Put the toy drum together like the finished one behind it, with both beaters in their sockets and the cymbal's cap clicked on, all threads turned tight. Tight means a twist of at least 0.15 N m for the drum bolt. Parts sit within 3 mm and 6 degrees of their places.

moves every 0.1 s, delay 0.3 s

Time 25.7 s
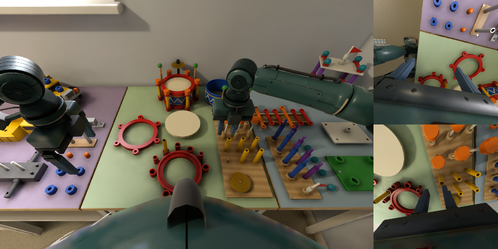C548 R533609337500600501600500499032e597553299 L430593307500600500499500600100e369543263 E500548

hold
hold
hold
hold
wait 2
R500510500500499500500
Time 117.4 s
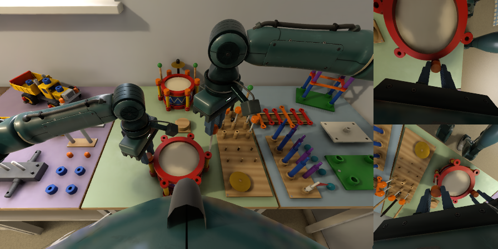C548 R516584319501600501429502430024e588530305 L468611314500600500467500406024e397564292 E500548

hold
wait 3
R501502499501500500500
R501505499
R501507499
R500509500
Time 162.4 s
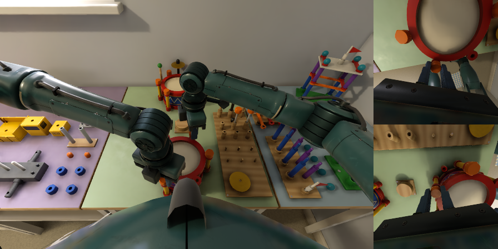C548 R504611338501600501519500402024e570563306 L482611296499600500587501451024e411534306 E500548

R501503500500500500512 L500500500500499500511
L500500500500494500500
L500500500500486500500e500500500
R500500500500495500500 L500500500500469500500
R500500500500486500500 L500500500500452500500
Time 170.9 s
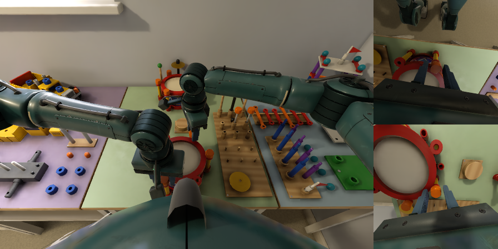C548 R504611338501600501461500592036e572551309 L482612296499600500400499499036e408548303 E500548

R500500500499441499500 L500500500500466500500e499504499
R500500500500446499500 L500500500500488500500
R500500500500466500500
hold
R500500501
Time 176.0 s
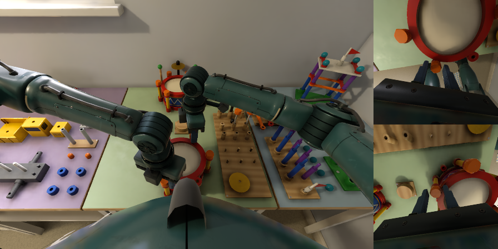C548 R504614338501600500520500402036e570564306 L482614296499600499596501472036e411536306 E500548

R500500500500442500500 L500500500500444500500
R500499501500442500500 L500500500500444500500
R500500500499441500500 L500500500500444500500
R500500500500441500500e500491503 L500500500500445500500
R500500500500442500500 L500500500500445500500e499506499
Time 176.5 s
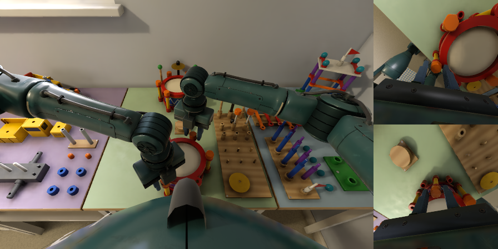C548 R504614338501600501595500468036e572559307 L482614296499600499573501568036e410540305 E500548

R500499500500442500500 L500500500500445500500
R500499500500442499500 L500500500500444500500
R500500500500441499500 L500500500499444500500
R499500500500442500500 L500500500499445500500e500506499
R500500500499442500500e500492502 L500500500500444500500
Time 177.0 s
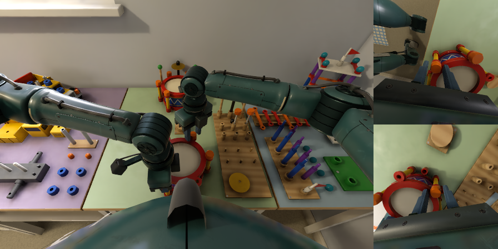C548 R504613338500600501572499570036e572555308 L482614296499600500479500598036e409544304 E500548

R501500500499441499500 L500500500500444500500
R500500500500442500500 L500500500500445500500
R499500500500442500500 L500501500500445500500
R500500500500441500500e501492501 L500500500500444500500
R500500500500442500500 L499500500500445500500
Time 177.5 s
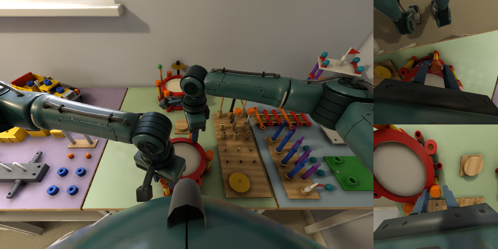C548 R504613338501600500471500596036e572552309 L482613296499600499405500531036e408549303 E500548

R500500500500442500500 L500500500500445500500e500508498
R500500500500442500500 L500500500500445500500
R500500500500446500500 L501500500500449500500
R500500500500466499500 L500500500500467500500
R500500500500487499500
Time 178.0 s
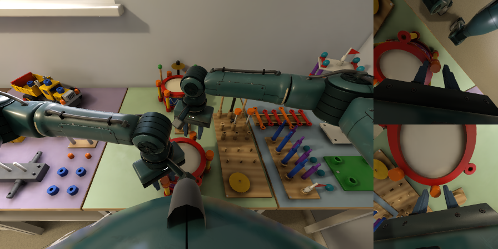C548 R504613338501600501402500519036e572549310 L482613296499600499425499434036e408554302 E500548

R500500500500498500500
hold
R500500500500501500479 L500500500500500500479
R501500500
R501500500500504500500
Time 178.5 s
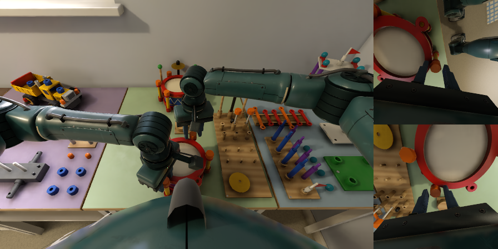C548 R504613338501600501403501477036e572548310 L482613296499600499456499410036e407557301 E500548

R501500500500522500500e500500500
R500500500500543501500 L500500500500504500500
R500500500500553501500 L500500500500523500500
R500500500500555500500e500502500 L500500500500543500500e501490503
R500500500500555500500 L500500500500553500500
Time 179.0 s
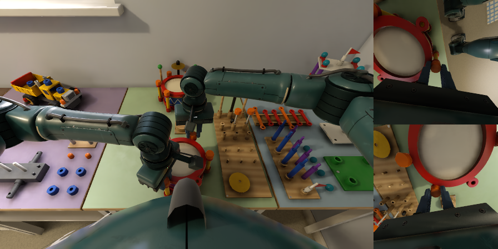C548 R504613338501600501400501500024e572549310 L482613296499600500456499410024e408558301 E500548

R500500500501555500500 L500500500500555500500
R500500500501555500500 L500500500500556500500
R500500500501555501500e500504499 L500500500500555500500e502487504
R500500501501555501500 L500500499500554500500
R500500501501554501500 L500500499500554500500
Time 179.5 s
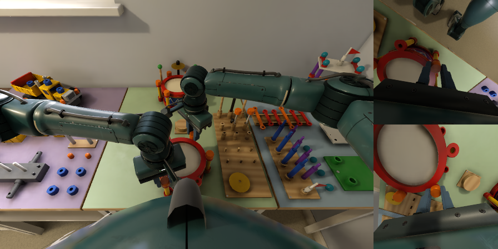C548 R504613338501600500448500585024e572551309 L482613296499600499404499473024e408553302 E500548

R500500501501555500500 L500500499500555500500
R500500501501555500500e500504499 L500500500500556500500
R500500501501555500500 L500500500500555500500
R500500501501555500500 L500500500500554500500e501490502
R500500500501555500500 L500500500500555500500
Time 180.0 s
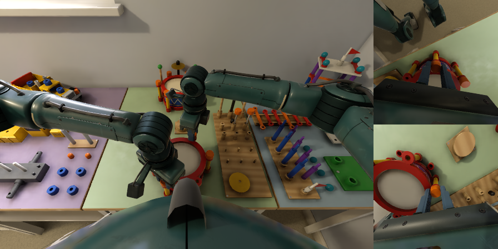C548 R504613338501600500546500589024e572554309 L482614296499600499427500568024e409548304 E500548

R500500500501555500500 L500500500500555500500
R500500500501555500500e500505499 L500500500500555500500e502490502
R500500500501554500500 L500500500500555500500
R500500500501555500500 L500500500500555500500
R500500500500555500500 L500500500500555500500
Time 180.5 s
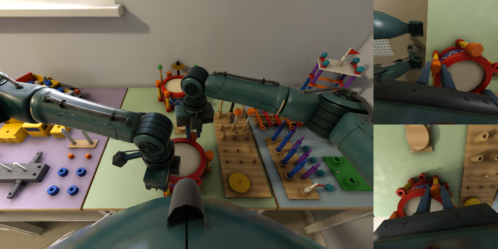C548 R504614338501600500600499507024e572558308 L482614296499600499520501598024e409544305 E500548

R500500500500555500500 L500500500500555500500e502490502
R500500500500555500500e498505499 L500500500500555500500
R500500500500555500500 L500500500500555500500
R499500500501552500500 L500500500500555500500
R499500500500534500500 L501500499500555500500
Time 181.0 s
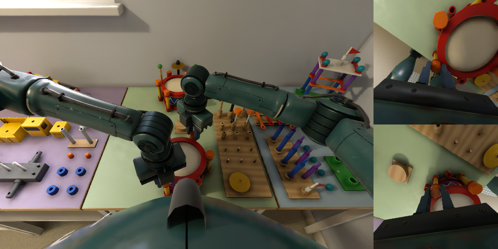C548 R504613338501600500558500418024e572561307 L482613296499600500594501534024e411538306 E500548

R499500501500514500500 L501500499500552500500
L502500500500534499500
L502500500500513499500
hold
hold
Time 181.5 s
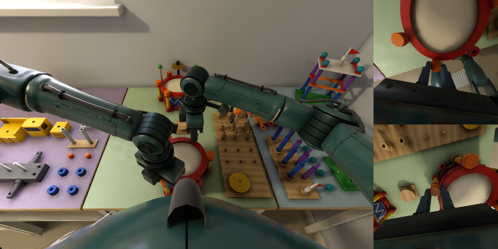C548 R504614338501600500502500400024e571564306 L482614296499600500582501443024e412535306 E500548

R499500500500500501516 L502500499500502500512
hold
hold
hold
hold
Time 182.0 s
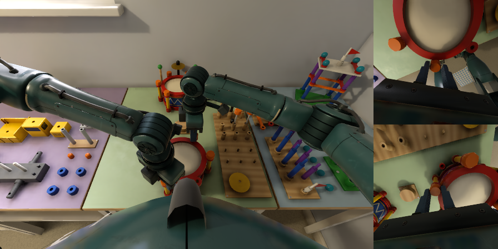C548 R504614338501600500501500400031e571564306 L482614296499600500579501438035e412535306 E500548

hold
R500495500 L500495500
R500485500 L500485500
R509481505500490500500 L491478502500490500500
R523485514500472500500 L476479505500471500500
R534490522500459500500 L465482507500457500500e462488479
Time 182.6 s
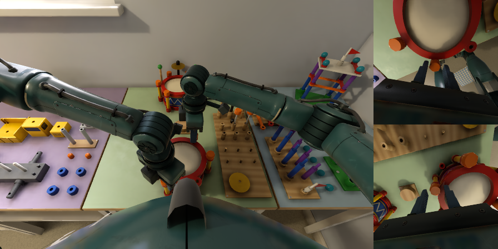C548 R504612338501600500501500400040e571564306 L482612296499600500579501438036e412534306 E500548

R540494525500453500500 L460485508500451500500e459490474
R542497526500451500500 L459487508500448500500e459494470
R542499527500450500500 L458489509500447500500e461497467
R541498526500450500500 L458489509500449500500e464498465
R542498526500450499500 L457488509500448500500e466498462
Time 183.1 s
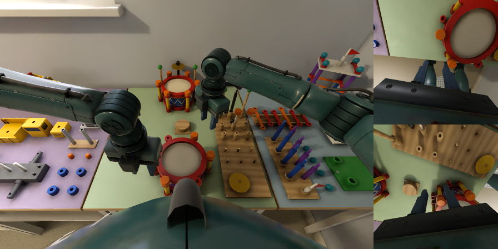C548 R522606349500600500567500426040e582556305 L464602300499600500600501510036e392528294 E500548

R542498526500450499500 L458488508500448500500
R541500526500450500500 L459488508500448500500
R532502520500461500500 L460490508500450500500
R515505509501480500500 L462495508500453501500
R504505503 L471498506500464501500
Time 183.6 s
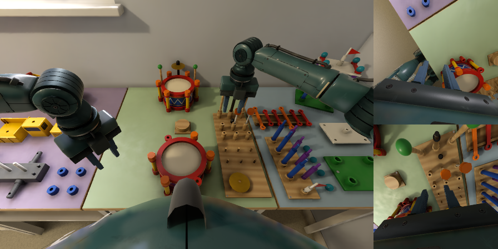C548 R542605362501600500600499500040e588552304 L444596304500600500556500583036e377527277 E500548

L487500503500484500500
hold
hold
hold
L500500500
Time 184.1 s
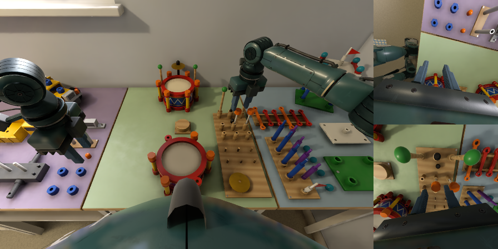C548 R548606366500600501596500526040e589552303 L430594306500600500498500600036e369530263 E500548

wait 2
R500506501499500500500e497499502
R500512503e495502502
R500513503e496504501
R500511500
R500507500
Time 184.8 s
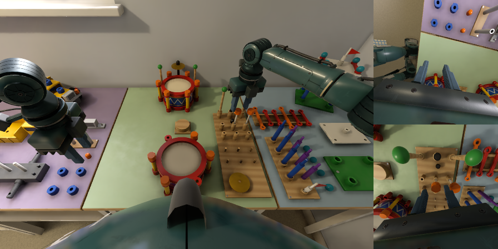C548 R548608366500600500596500526040e589551303 L430594306499600500499500600036e369530263 E500548

hold
hold
hold
R500499499500500500476
hold
R500500500
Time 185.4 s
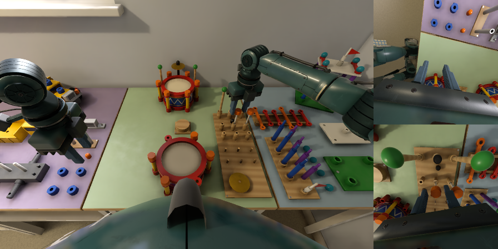C548 R548612367500600500596500526040e588553303 L430594306499600500499500600036e369530263 E500548

hold
hold
hold
hold
R500500500500500500490
hold
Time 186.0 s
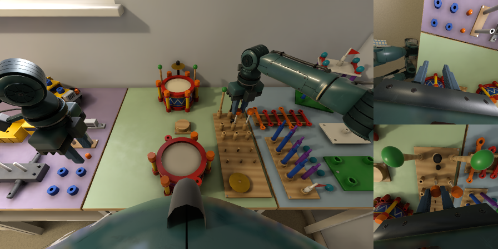C548 R548612366501600500596500526024e588553303 L430594306499600500499500600036e369530263 E500548

hold
R500494500
R500483500
R500474500
R500471500
R492472497500498500500
R479473492500494500500
R467478486500491500500
R460486482500490500500e489492506
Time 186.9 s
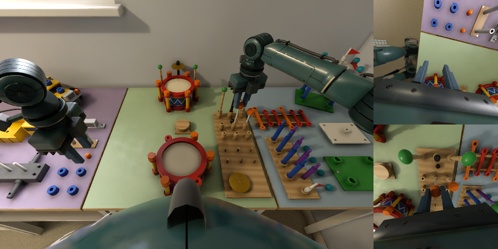C548 R548603366500600500596500526024e589549304 L430594306499600500499500600036e369530263 E500548

R456491480500489501500 Le501498501
R455493480500488501500
R454493480501488500500
R455494481501488500500
R456493481500488501500
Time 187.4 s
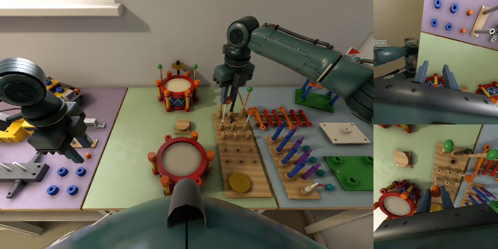C548 R531592359500600500591500541024e584545307 L430594306499600500499500600036e369530263 E500548

R455493480500488501500
R455492480501488500500
R455492481501488500500
R455493481501488501500
R455494480500489501500
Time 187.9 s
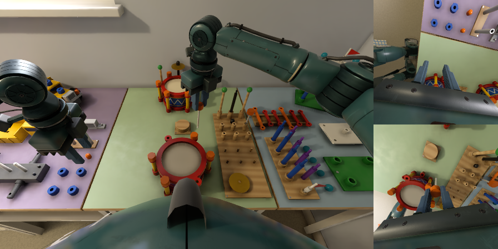C548 R506589348499600501579500561024e570545310 L430594306499600500499500600036e369530263 E500548

R465498484500491500500
R483503492
R496505499
R500503500500500501500
hold
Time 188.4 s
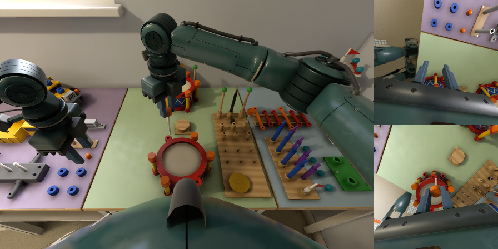C548 R483586338499600502565499576024e553543312 L430594306499600500499500600036e370530263 E500548

hold
hold
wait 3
R501502500 Le500505499
R502505501499500499500
R501507501
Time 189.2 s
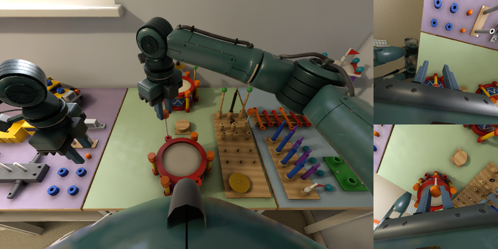C548 R482587337498600502564499577024e553544312 L430594306499600500499500600036e369530263 E500548

R500508500
R500511499
R500514500
R500525501
R500536501
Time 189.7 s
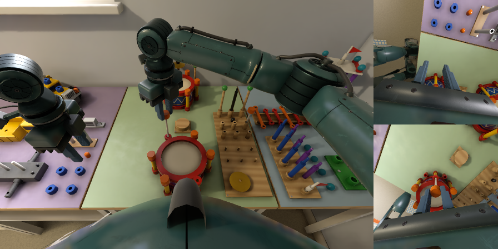C548 R482588337499600502564499577024e552544312 L430592306499600500499500600036e369529263 E500548

R500540500
R500538500
R500526500
R500512500
R500506500
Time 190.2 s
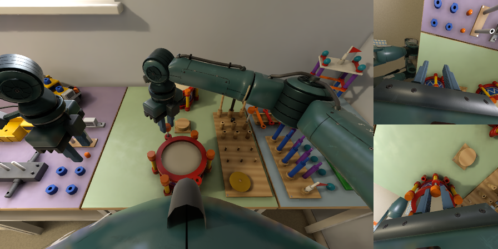C548 R482605337499600501564500577024e553552311 L430592306499600500499500600036e369529263 E500548

R500506500
hold
hold
hold
R501503500501500499516
hold
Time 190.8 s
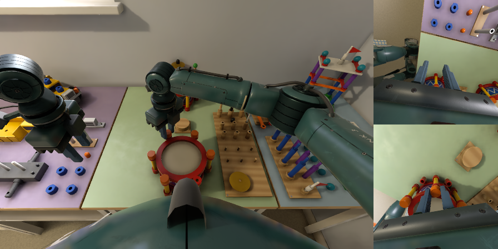C548 R482610338499600501564500577024e552556310 L430592306499600500499500600036e369529263 E500548

R500503500500500500500
hold
hold
hold
hold
hold
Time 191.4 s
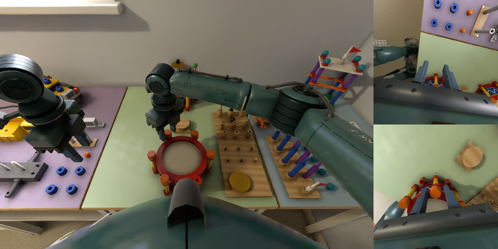C548 R482611337499600501564500577040e553557310 L430592306499600500499500600036e369529263 E500548

R500494500
R500485500e500488503
R508478503500498500500e508486503
R522478508500495500500e520489502
R536484513500492500500e530491501 L507500504500488500500
R543493515500490499500 L520499512500466500500
R547498517499490499500 L530501518499450500500
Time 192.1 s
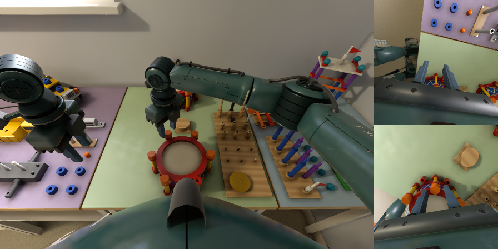C548 R483606338499600502563499577040e554553311 L430592306499600500499500600036e370529263 E500548

R548500517499490499500 L534506520499444500500
R547501517500489500500 L534509519500443499500e527495537
R547500517500489500500 L534509519501442499500
R547500517499489499500 L533508520501442500500
R547500517500490499500 L533509520500442500500
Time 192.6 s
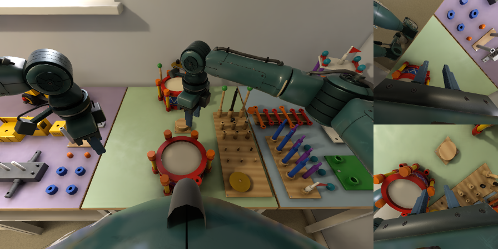C548 R509601347500600501547499588040e575550309 L443594314499600499431500573036e380527281 E500548

R547500517500490499500 L534509520500442499500e531499527
R547500517500489499500e522494491 L534509520501442499500e532499525
R547500517500489500500e520493491 L534508520501442500500e533501523
R546500517500489500500 L533509519500442500500e532502520
R547502516500489499500 L534510520500441499500
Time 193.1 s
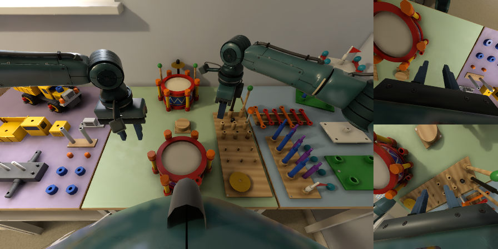C548 R532601355500600500531500595040e587549305 L459598324499600499401499484036e393527294 E500548

R544505515500490499500 L533511520501442499500
R533507512500493499500 L526510515501455500500
R516508506 L513508507500477500500
R503505501 L503505502
R499502500500500500500 L499502500501499499500
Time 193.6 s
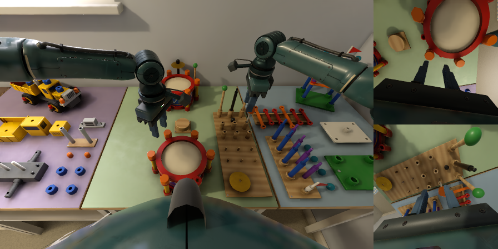C548 R557602364501600500511500599040e595547301 L477603335499600499468499405036e412529305 E500548

hold
hold
hold
hold
hold
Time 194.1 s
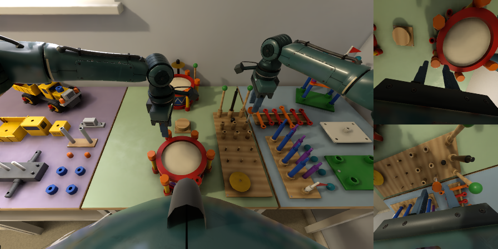C548 R561605366501600500508500600040e596548300 L481606337499600500488500401036e415531307 E500548

hold
R500506501499500500500 L500505501500494500500
R500512502498500500500 L501510501499488500500e505502502
R500515502 L501513500499486500500
R500512501 L501511500500487500500
R500506500 L500507500500491500500
R500502500
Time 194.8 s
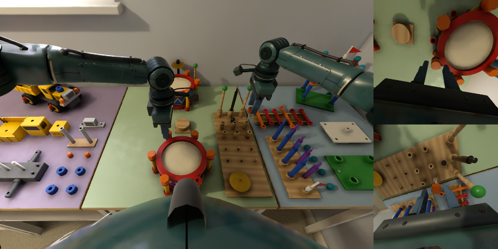C548 R561608366501600498508502600040e594549301 L481609337499600499499499400036e416531307 E500548

hold
hold
R500500500500500500476 L500500500500501500482
hold
hold
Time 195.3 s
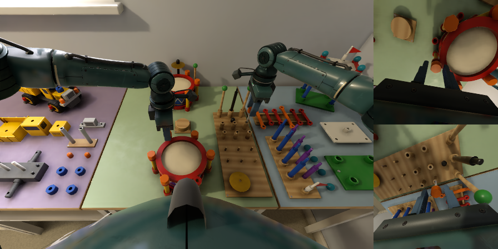C548 R561611366501600498508502600040e594551301 L481611337499600499510499400036e416533307 E500548

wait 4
L500500500500500500490
hold
hold
R500498500
R500488500
R500477500
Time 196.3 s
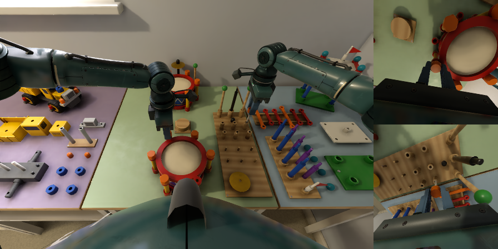C548 R561611366501600498508502600024e594551301 L481611337499600499509499400024e416533307 E500548

R500471500
R500470500
R499461498500498500500e502480502
R496454494499495500500
R488455485499485501500
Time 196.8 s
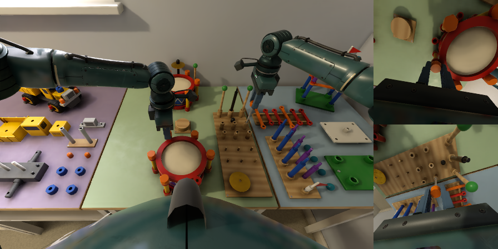C548 R561601366501600498508502600024e594547301 L481611337499600499509499400024e416533307 E500548

R480465474500475501500
R473479465500466500500
R469491460500461500500
R467499458499459500500e506499496
R467501458499459500500
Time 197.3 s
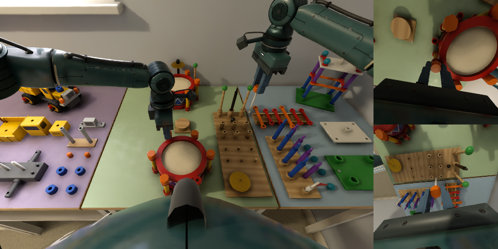C548 R554579358501600499480502598024e597538300 L481611337499600499509499400024e416532307 E500548

R466501458499458501500
R466501457499458501500
R467501458499459501500
R466501459499459501500
R466500459499460501500e484494510
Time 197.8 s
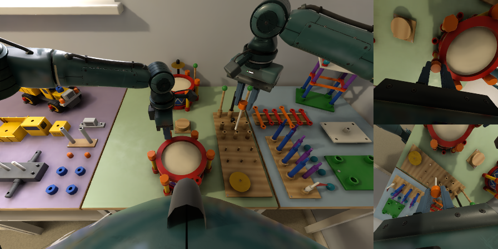C548 R537579335502600499417502556024e599538299 L481611337499600499509499400024e416533308 E500548

R465500458499459501500e481485511 Le500501500
R465500458500459501500e477490512
R466502460500460501500e472496513
R471509464499465500500e472506513
R477516471499472500500e476510509
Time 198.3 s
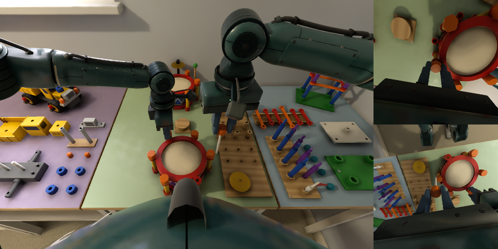C548 R518579313502600500402502482024e592536303 L481611337499600499509499400024e416533307 E500548

R487516484499485501500
R496510496500495501500
hold
R500501500
hold
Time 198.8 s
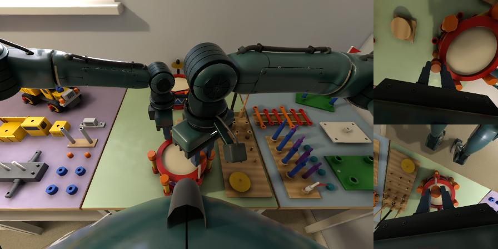C548 R506585298501600500422501438024e579538309 L481611337499600499509499400024e416533307 E500548

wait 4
R500502500
R500505500501500501500
R500508500
R500510500501500500500
R500511500
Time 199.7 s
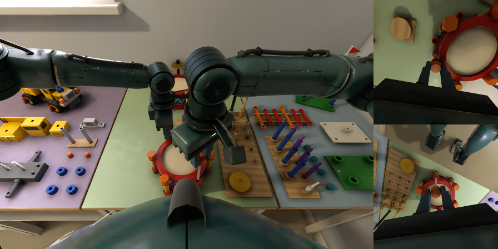C548 R506586298501600500422501438024e579539309 L481611337499600499509499400024e416533307 E500548

R500514500500499500500
R500524500500494500500
R500535500500488500500
R500540500500485500500
R501538501500486500500
